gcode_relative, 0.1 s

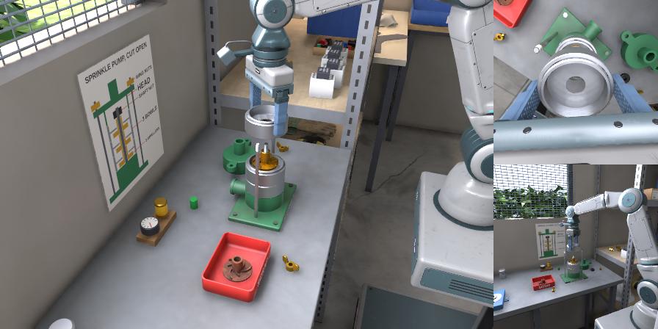R 524 184 226, 0 0 -100, 73 -68 0, 88. Base. Camera 303 912 629, 28 -78 -56, -94 -34 1

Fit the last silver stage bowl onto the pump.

G91 G1 X-0.1 Y-0.1 Z-8.7 A0.0 B0.0 C0.0 S78.3
